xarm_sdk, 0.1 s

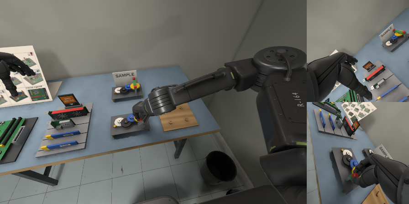R 437 -26 94, 0 0 -100, 83 56 0, 8, tips 12 29 104, 19 50 105, 5 50 105, -8 36 47, -17 33 45. L 500 306 302, 0 0 -100, -100 0 0, 81, tips 13 10 103, 18 -89 104, 3 -90 105, -11 -90 102, -24 -88 86. Base. Head -12 47. Camera 131 -15 532, 66 -14 -73, -21 -98 0
right.set_servo_cartesian([437.2, -26.3, 94.5, -179.9, 0.0, 123.9])
right.set_gripper_position(86)
right.move_thumb(11.9, 28.9, 104.3)
right.move_index(19.5, 49.9, 105.0)
right.move_middle(5.2, 49.5, 105.4)
right.move_ring(-8.3, 36.1, 46.9)
right.move_little(-17.3, 32.6, 44.5)
left.set_servo_cartesian([499.6, 305.6, 302.4, 179.9, -0.1, -89.9])
left.set_gripper_position(850)
left.move_thumb(12.6, 10.3, 103.3)
left.move_index(17.8, -89.0, 104.3)
left.move_middle(3.3, -89.5, 105.3)
left.move_ring(-10.6, -90.1, 102.1)
left.move_little(-23.7, -87.9, 85.7)
base.move(0.0, 0.0, 0.0)
head.move(-12.0, 47.1)

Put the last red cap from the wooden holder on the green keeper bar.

right.set_servo_cartesian([437.0, -26.4, 94.9, -179.9, 0.0, 123.9])
right.set_gripper_position(0)
right.move_thumb(11.9, 29.9, 104.3)
right.move_index(19.5, 49.9, 106.0)
right.move_middle(5.2, 48.5, 105.4)
right.move_ring(-8.5, 35.8, 46.7)
right.move_little(-16.8, 32.6, 44.8)
left.set_servo_cartesian([499.8, 305.4, 302.4, 180.0, 0.0, -89.9])
base.move(0.1, -0.1, 0.0)
head.move(-11.8, 46.9)
